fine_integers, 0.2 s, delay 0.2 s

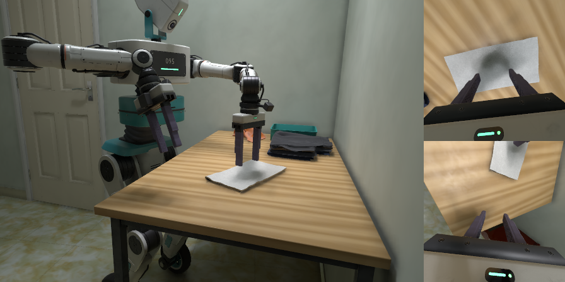R 433 -293 927, 42 0 -91, 91 0 42, 51. L 533 -9 839, 1 0 -100, -13 -99 0, 85. Base. Camera 997 -857 1120, -58 79 -22, 80 59 2
43336,-29316,92665,19857,19784,4394,5098,53301,-930,83881,-31344,2107,-108,8477,0,0,0

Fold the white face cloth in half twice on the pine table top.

43403,-29953,93013,19852,19772,4368,5098,53313,-1289,82025,-31422,1119,27,8477,-1,2,-1
